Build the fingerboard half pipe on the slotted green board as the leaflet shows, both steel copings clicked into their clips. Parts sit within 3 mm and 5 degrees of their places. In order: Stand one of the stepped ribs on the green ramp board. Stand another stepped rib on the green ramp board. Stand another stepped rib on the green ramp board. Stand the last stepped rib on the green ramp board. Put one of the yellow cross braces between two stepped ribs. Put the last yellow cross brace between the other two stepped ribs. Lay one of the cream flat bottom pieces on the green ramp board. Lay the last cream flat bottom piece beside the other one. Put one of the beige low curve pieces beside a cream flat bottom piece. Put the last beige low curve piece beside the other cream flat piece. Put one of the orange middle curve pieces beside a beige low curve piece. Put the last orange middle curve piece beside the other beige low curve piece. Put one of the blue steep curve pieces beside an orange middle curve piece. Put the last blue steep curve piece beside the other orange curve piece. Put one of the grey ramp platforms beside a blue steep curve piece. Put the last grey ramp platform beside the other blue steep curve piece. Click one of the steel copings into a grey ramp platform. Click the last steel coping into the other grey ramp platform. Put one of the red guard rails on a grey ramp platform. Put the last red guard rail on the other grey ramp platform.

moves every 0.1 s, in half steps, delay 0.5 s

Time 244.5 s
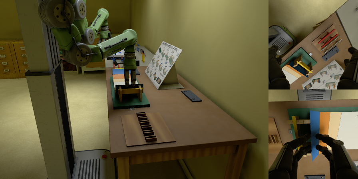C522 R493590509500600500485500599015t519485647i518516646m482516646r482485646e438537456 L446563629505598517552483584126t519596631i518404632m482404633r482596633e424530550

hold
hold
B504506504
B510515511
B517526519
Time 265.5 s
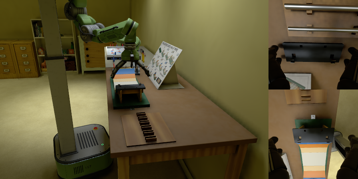C522 R494577500501600498401500484126t519404631i518596632m482596633r482404632e433525548 L502615653500600500485500599126t519596631i518404632m482404633r482596633e429527647

Lt500490509i500511508m500511508r500488508
Lt500489509i500512508m500512508r500488508
Lt500489508i500510507m500510507r500490507
Lt500494504i500504503m500505503r500499501
Lt500497501i500507503m500507503r500494503
Lt500494502i500512505m500512505r500489504
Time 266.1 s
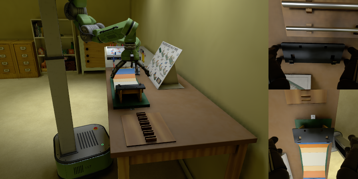C522 R494577500501600498401500484126t519404631i518596632m482596633r482404632e433525548 L502616653500600500485500599126t519593633i518406634m482406634r482594634e429527647

Lt500492503i500515506m500515506r500486506
Lm500514506
Li500513506m500513506
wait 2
L496492502
L496474499500504500500
L494438489500520500500
L489404476499538499500
L477394454497558500500
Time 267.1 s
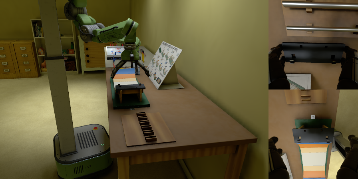C522 R494577500501600498401500484126t519404631i518596632m482596633r482404632e433525548 L502616653500600500485500599126t519586639i518414639m482414639r482587639e429527647

L468400435497574500500
L461416418496580499500
L457430408494580500500
L455446399499580501500
L452460390500582500500
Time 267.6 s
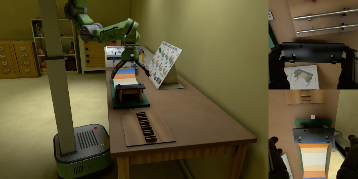C522 R494577500501600498401500484126t519404631i518596632m482596633r482404632e433525548 L500601649501600499505501600126t519586639i518414639m482414639r482586639e424527646

L451476382503580500500
L453490380503576500500
L457510396503568500500
L468526419501556501500
L481528455499534501500t500491504i500511505m500512505r500486506
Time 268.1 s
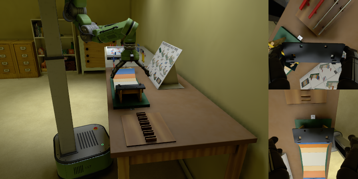C522 R494577500501600498401500484126t519404631i518596632m482596633r482404632e433525548 L489582625501600498571501571126t519586639i518414639m482414639r482586639e414525640

L494522486
L497512500
hold
hold
hold
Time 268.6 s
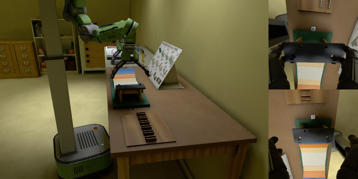C522 R494577500501600498401500484126t519404631i518596632m482596633r482404632e433525548 L479583599500600501598500517126t519586639i518414639m482414639r482586639e410526633

hold
hold
L499512501
L500524500499500499500
L500522500
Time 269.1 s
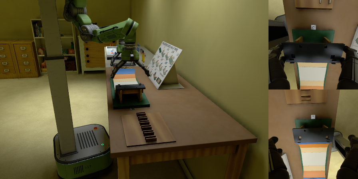C522 R494577500501600498401500484126t519404631i518596632m482596633r482404632e433525548 L479586598500600500599500515126t519585639i518413639m482414639r482586639e410527633

L497512500
L497508497
L496506499
L490504499
L484504499
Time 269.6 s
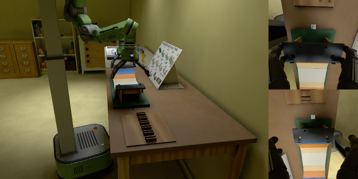C522 R494577500501600498401500484126t519404631i518596632m482596633r482404632e433525548 L479589598500600499599500515126t519585639i518413639m482414639r482586639e410528633

L482502499t500492504i500513506m500514507
L482502499
L487504499
L497502500
L506502503i500512506m500512506
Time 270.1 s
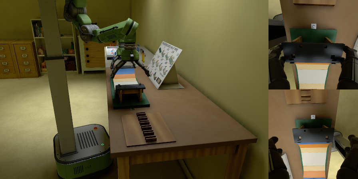C522 R494577500501600498401500484126t519404631i518596632m482596633r482404632e433525548 L479591597500600499599500516126t519585639i518413639m482413638r482586639e410529633

L510502504
L510502504
L509502502
hold
hold
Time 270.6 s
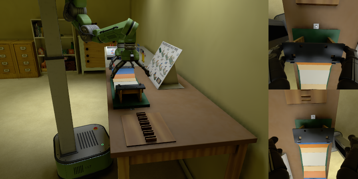C522 R494577500501600498401500484126t519404631i518596632m482596633r482404632e433525548 L477591597500600499599500515126t519586639i518414639m482414639r482586639e408529633

hold
L499500501t500496502i500506503m500506503r500493503
L499498501t500501500i500500501m500500501r500500501
Lt500501499i500499499m500499499r500501499
Lt500502499i500499499m500499499r500502499
Lt500502498i500498498m500498498r500502498
Lt500503498i500497498m500497498r500503498
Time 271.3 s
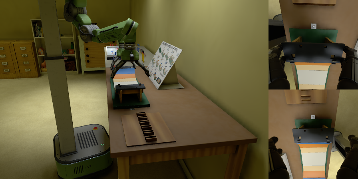C522 R494577500501600498401500484126t519404631i518596632m482596633r482404632e433525548 L479592598500600499599500516126t519586639i518413639m482413639r482586639e410529633

L497492500t500508493i500492494m500491493r500509494
L497482500i500493495m500493495r500507495
L497472500
L497464500r500502499
L499452501r500502499
L499450501
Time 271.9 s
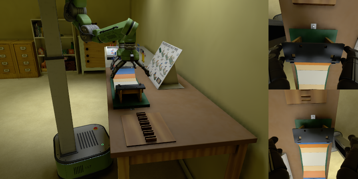C522 R494577500501600498401500484126t519404631i518596632m482596633r482404632e433525548 L479592598500600499599500516126t519589637i518410637m482410637r482589637e410529633

L497468500
L497488500
hold
hold
L497498506500490500500t500498503i500503502m500503502r500497502
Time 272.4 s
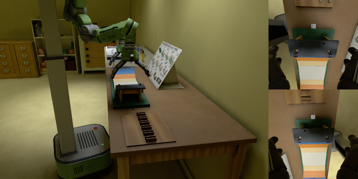C522 R494577500501600498401500484126t519404631i518596632m482596633r482404632e433525548 L479584598501600499599500515126t519596631i518404633m482404632r482596633e410526633

L498496511500478500500t500492507i500509506m500509506r500491506
L494494524500466500500t500488509i500512508m500512508r500488508
L492494536500456500500t500486509i500511507m500511507r500489507
L492494544500450500500t500488508i500511507m500510507r500490507
L494496548500448500500t500490506i500512507m500512507r500488507
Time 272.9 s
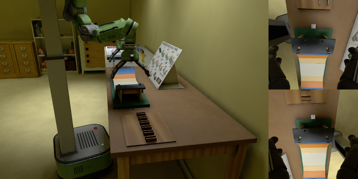C522 R494577500501600498401500484126t519404631i518596632m482596633r482404632e433525548 L479580598500600499599500516126t519596631i518404633m482404632r482596632e410525632

L495498550500448500500t500492505i500511506m500512506r500488506
L495498547500450500500t500493503i500511504m500513504r500487504
L495498547500450500500t500494501i500510502m500511502r500489502
L496498545500448500500t500494500i500512500m500512500r500489500
L498500544500448500500t500495500i500511500m500511500r500489500
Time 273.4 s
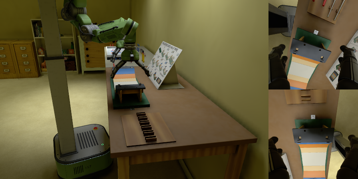C522 R494577500501600498401500484126t519404631i518596632m482596633r482404632e433525548 L478578606500600499586500552126t519580643i518418642m482417642r482583642e407524635

L499502543501450501500t500494500i500510500m500511500r500489500
L499502540501450501500t500491500i500511500m500512500r500488500
L499504540500450500500t500491500i500511500m500512500r500489500
L500506538501450499500t500491500i500511500m500511500r500489500
L502504537501448499500t500492500i500511500m500512500r500489500
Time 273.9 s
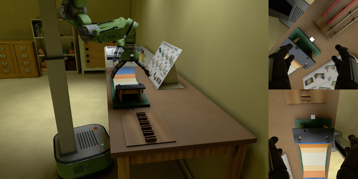C522 R494577500501600498401500484126t519404631i518596632m482596633r482404632e433525548 L478578619501600499551501586117t519569647i518436647m482437647r482564647e403523639

L501504534500448500500t500491500i500511500m500512500r500488500
L501506534500450500500t500491500i500511500m500512500r500488500
L504508534500450500500t500490500i500512500m500512500r500488500
L504508534500450500500t500490500i500512500m500512500r500488500
L503508532500450500500t500491500i500512500m500512500r500488500
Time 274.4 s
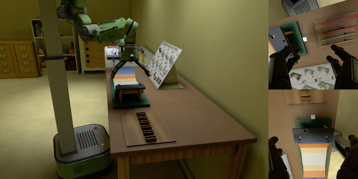C522 R494577500501600498401500484126t519404631i518596632m482596633r482404632e433525548 L478579629501600499506500600089t519556647i518452647m482453647r482547647e402522641

L503508532500448500500t500490500i500513500m500513500r500487500
L504510531500448500500t500488500i500513500m500513500r500487500
L506510532500450500500t500487500i500511500m500506500r500494500
L504512534501450501500t500487500i500506500m500505500r500494500
L506512532503450500500t500486500i500504500
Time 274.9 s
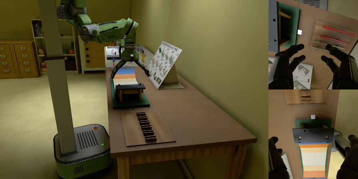C522 R494577500501600498401500484126t519404631i518596632m482596633r482404632e433525548 L480581638500600499458501591057t519541647i518468647m482471647r482530647e402521643

L506514532501450499500t500497498i500506498m500506498r500493498
L503516532500448500500t500494497i500511496m500511496r500489496
L503518535500448500500t500498499i500501499m500501499r500499499
L504518534501450499500t500494499i500503499m500503499r500497499
L503520532501450499500t500492499i500505498m500505498r500495498
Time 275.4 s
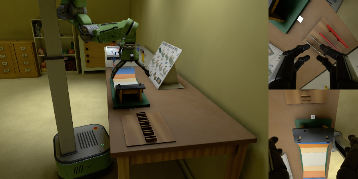C522 R494577500501600498401500484126t519404631i518596632m482596633r482404632e433525548 L481585647500600500421500561024t519523647i518483647m482483647r482517647e404520644

L503524530500450500500i500508497m500508497r500492497
L501528523500456500500t500502502i500494502m500494502r500506502
L499530516501464499500m500492503r500508503
L499522507501478499500t500504502
L496514502
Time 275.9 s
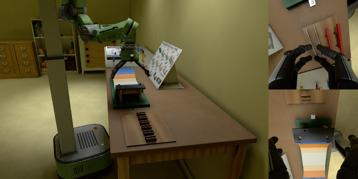C522 R494577500501600498401500484126t519404631i518596632m482596633r482404632e433525548 L483590656500600500401500517010t519515645i518490645m482490645r482510645e407520646

L497506500
hold
hold
L500514503
L500530503
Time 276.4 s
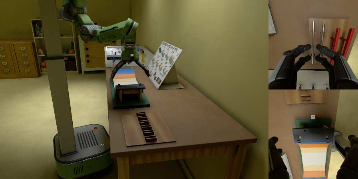C522 R494577500501600498401500484126t519404631i518596632m482596633r482404632e433525548 L484597660500600500401500485013t519515647i518486646m482486646r482514646e409521647

L500538503
L499538501
L497534500
L497526500
L497514500
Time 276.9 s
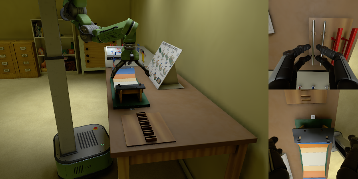C522 R494577500501600498401500484126t519404631i518596632m482596633r482404632e433525548 L484600661500600500401500485014t519515647i518485646m482485646r482515646e409522647

L497508500
hold
hold
hold
Lt500495500i500505500m500504500r500496500
